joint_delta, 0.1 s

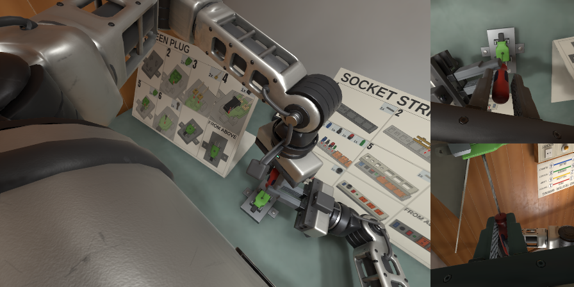R joints 19 8 -42 71 -59 75 -103, 324 105 913, -33 93 16, -94 -33 -1, 14. L joints 91 38 -107 126 -99 77 -107, 324 113 944, 1 0 -100, 27 96 1, 27. Torso joints 467. Base. Head 46 53. Camera 92 53 1332, 42 43 -80, 72 -70 0

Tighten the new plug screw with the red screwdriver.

R500501500505499498504486 L500500504500504506789500 T498 B500500500
